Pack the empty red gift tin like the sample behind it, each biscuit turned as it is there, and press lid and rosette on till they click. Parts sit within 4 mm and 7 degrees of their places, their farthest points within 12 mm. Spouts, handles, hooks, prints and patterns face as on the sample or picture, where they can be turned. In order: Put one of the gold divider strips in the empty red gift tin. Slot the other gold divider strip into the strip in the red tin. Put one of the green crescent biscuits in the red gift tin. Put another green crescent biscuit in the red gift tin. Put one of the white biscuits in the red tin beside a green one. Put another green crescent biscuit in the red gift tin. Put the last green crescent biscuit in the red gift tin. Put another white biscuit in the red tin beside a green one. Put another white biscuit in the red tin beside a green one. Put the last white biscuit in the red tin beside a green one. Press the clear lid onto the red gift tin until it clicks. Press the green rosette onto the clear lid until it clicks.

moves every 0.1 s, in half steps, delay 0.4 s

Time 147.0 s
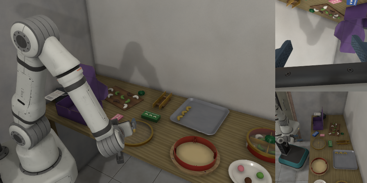C530 R472647437503543590404525491110e426543405

hold
R504504499496496498500
R512512497488488493500
R522520493479480487500
R529524490474474484500
R537526487470470481500
R543526485468468478500
R550524485467466476500
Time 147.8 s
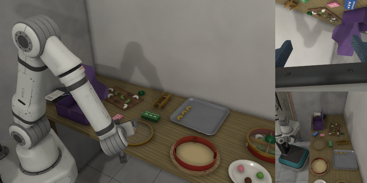C530 R474650436498550587406529481110e428543406

R558520485468466474500
R566516487466466472500
R573512489468466471500
R579506492467466469500
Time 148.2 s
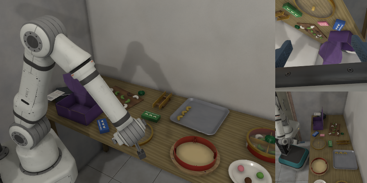C530 R483655433488568572419535454110e432544409

R588498494467466467500
R594490499468464464500
R598484506468464464500
R604476514470464463500
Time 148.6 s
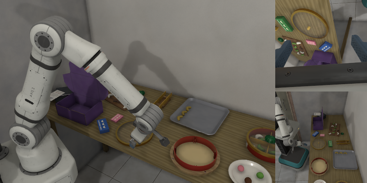C530 R496658431488583554438536430110e435546412

R606468520471466461500
R607458529471466461500
R607450536472466459500
R603444544475466459500
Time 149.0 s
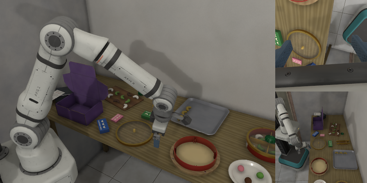C530 R519655432502596529472528408110e440548419

R593442548479468461500
R578448544483474468500
R556460537486482476500
R532474522492490484500
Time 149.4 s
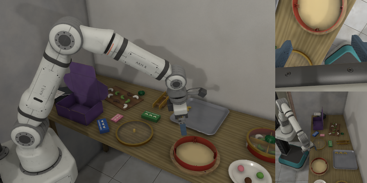C530 R541645439524596513502512401110e442549425

R513486508
hold
R500500500
hold
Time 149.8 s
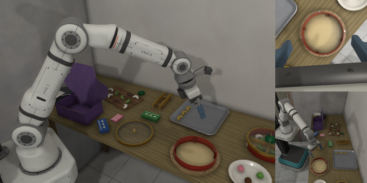C530 R554636447539592507518500402110e444550429

B502500505
B508500517
B515501536
R502502506 B522501556
R499502506 B527502573
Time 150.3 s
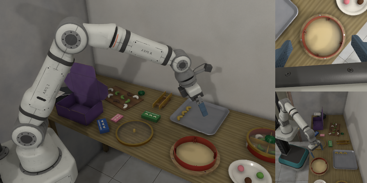C530 R554636447540591507518500402110e444550430

R499500503500498500500 B532503586
B533505593
R499500503 B532506594
B528507582
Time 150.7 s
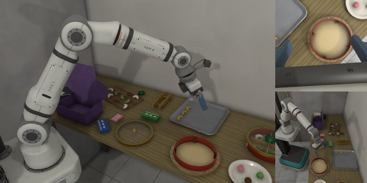C530 R556636460540591510524500403110e447550437

B522510559
R501500497 B515513532
B506515507
R503498491500502500500
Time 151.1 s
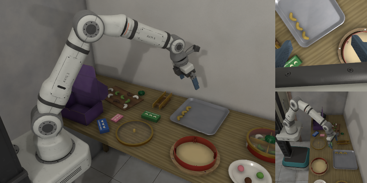C530 R553636504537591518544500410110e452550458

R500498493
hold
hold
hold
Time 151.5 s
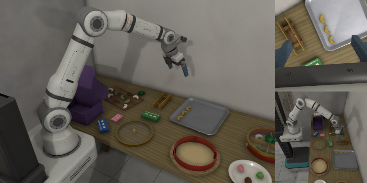C530 R548636529534591522555500416110e452550470

hold
R492518517496494505460 B500500500
R483538538490486510460
R472560558484476516460
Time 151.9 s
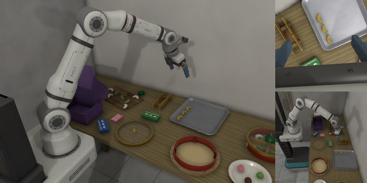C530 R548636527534591522554500416110e452550470

R465570565481472518460
R459578567479470522460
R451578567479470522463
R450576561480470521500
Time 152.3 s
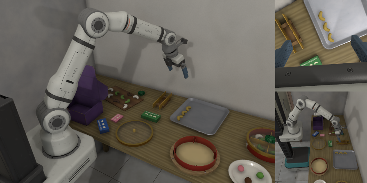C530 R545641532529594520560498420100e456554475

R451566553481472518500
R459552540486478515500
R469538529491484511500
R483520514
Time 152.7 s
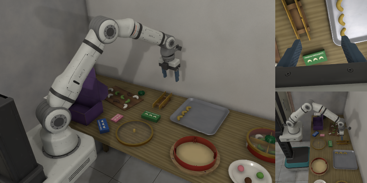C530 R536657546511599509576498435064e463566488

hold
R500498500500500500500
hold
hold
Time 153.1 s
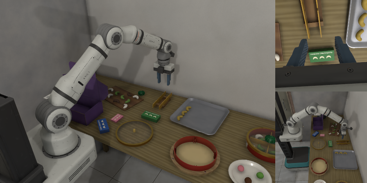C530 R529667554500600500585500447050e465574496

R499532496500500500476
R501564494
R501596494502498499500
R501604497502498499500
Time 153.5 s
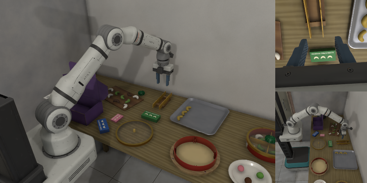C530 R528667554500600500585500447050e465574496

R498592497
R501566497498500501500
R501534497
hold
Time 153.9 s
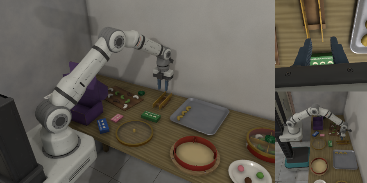C530 R528682553500600500585500448026e468580498

R500498500
hold
R498502501
R498514501
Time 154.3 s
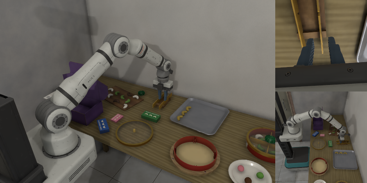C530 R528694553500600500585500448026e470585500

R499526503502498499500
R501532502
R500528500
R500524500
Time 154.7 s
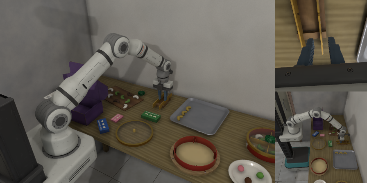C530 R528695553500600500585500448026e470585501

R500522500
R500516500
hold
hold
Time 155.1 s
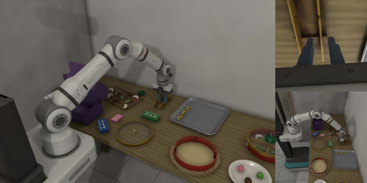C530 R528701553500600500586500449026e472588502

R500498500500500500474
hold
hold
hold
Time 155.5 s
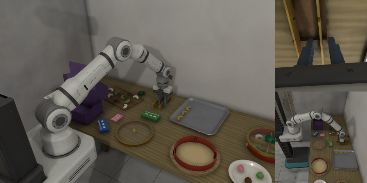C530 R528703553500600500586500449026e472590502

hold
hold
hold
hold
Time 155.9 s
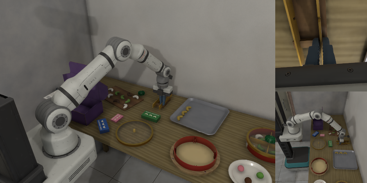C530 R528703553500600500586500449003e472590502

hold
hold
hold
R500470500
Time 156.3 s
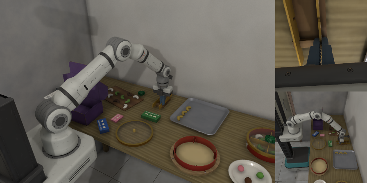C530 R528703553500600500586500449003e472590502

R499442498
R502434492503504498500
R505448482507508493500
R513460462515516483500
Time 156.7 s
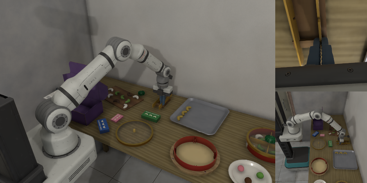C530 R528703553500600500586500449003e472590502

R517468440522524475500
R521476410527532472500
R527484390527538472500
R526490378519540482500
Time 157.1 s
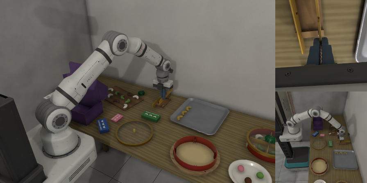C530 R529691551504600504584499445003e469581498

R525494374512542492500
R523500371507542500500
R522504369507542503500
R522506369505542504500
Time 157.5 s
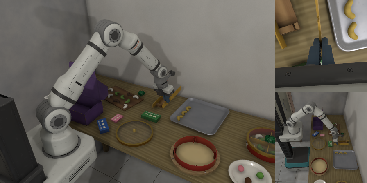C530 R534686529527594519565496424003e465564481

R522508369505542504500
R522508369502542503500
R519510368503542505500
R517512369500542514500
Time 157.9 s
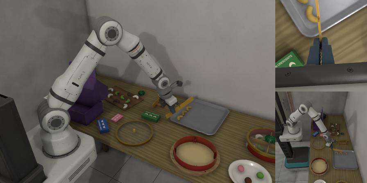C530 R539686502532594515539502408003e466559469

R514514372498542526500
R512516383496538537500
R506514399495532539500
R504512425496524534500
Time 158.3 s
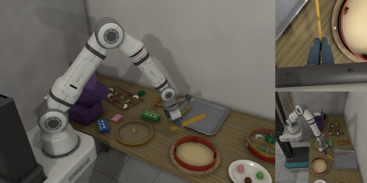C530 R542688478532594509513505401003e469558460

R501508448498518526500
R501504473
R500502490499504506500
R500500500
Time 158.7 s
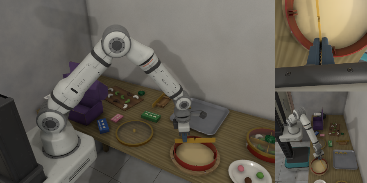C530 R545691453506600501485502401003e477565448

hold
hold
hold
R497506502499498498500
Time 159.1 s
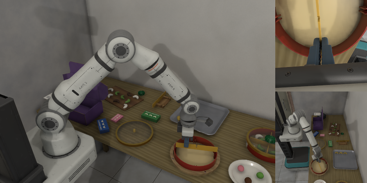C530 R545692450500600500480500402003e479567446

R492514503
R494518502499498498500
R498518501
R500520500
R500522500
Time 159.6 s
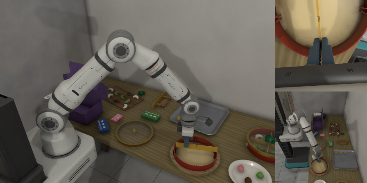C530 R544693450500600500481500402003e480567446

R500522500
R500522500
R500522500
R500520500
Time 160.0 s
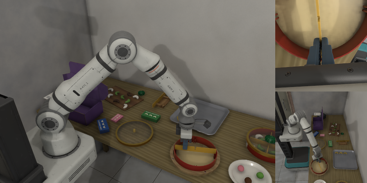C530 R544697450501600500481500402003e482569447

R500516500
R500514500
hold
R500508500
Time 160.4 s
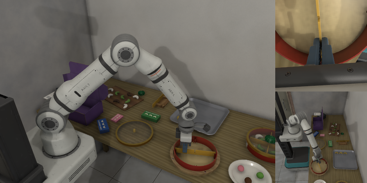C530 R544701450501600500481500402003e483571447

hold
hold
R500504500500500500511
R500502500
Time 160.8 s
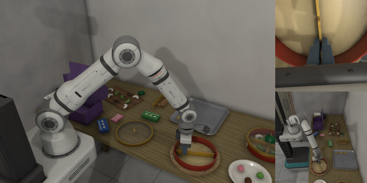C530 R544703450501600500481500402003e484572447

hold
R500496500
R500470500
R501446502502498499500
R498440511501496494500
R496452527501490487500
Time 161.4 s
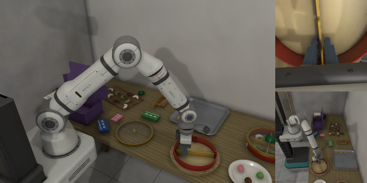C530 R544704450501600500481500402014e484572447

R493464558502482474500
R490472584502474464512
R483480611503466462500
R481486624504462466500
